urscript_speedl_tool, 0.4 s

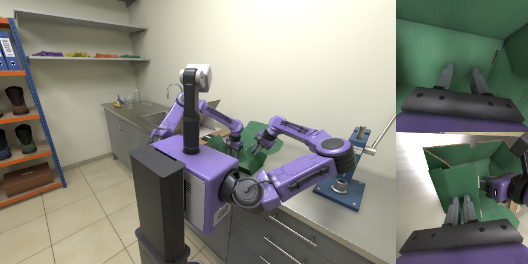R 328 469 881, -34 88 32, -64 -47 61, 12. L 230 564 974, 0 100 0, -73 0 69, 40. Base. Camera 579, 1 37 93, 100 -2 0

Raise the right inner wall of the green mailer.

speedl(in_tool([0.004, -0.204, -0.099, 0.26, 0.00, 0.00]), a=5) # right
rq_move(222) # right
speedl(in_tool([0.000, 0.000, 0.000, 0.00, 0.00, 0.00]), a=5) # left
rq_move(145) # left
set_base([0.000, 0.000, 0.000])
